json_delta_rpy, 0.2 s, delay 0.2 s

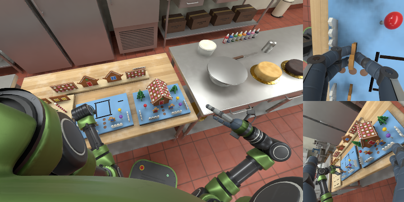R 416 -192 1197, 57 74 -36, 22 -56 -80, 126, tips 0 -75 146, 12 74 147, -12 74 147. L 297 474 921, -16 7 -98, 85 52 -10, 1, tips 0 8 145, 12 -10 146, -12 -10 146. Base. Camera 97 18 1723, 50 13 -86, 26 -97 0

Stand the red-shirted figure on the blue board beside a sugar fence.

{"left": {"position": {"x": 0.0, "y": 0.0, "z": -1.0}, "grip": 0.00, "thumb": {"thumb_x": 0.0, "thumb_y": 12.1, "thumb_z": 5.0}, "index": {"index_x": 0.0, "index_y": -11.0, "index_z": 4.0}, "middle": {"middle_x": 0.0, "middle_y": -11.1, "middle_z": 4.0}}}
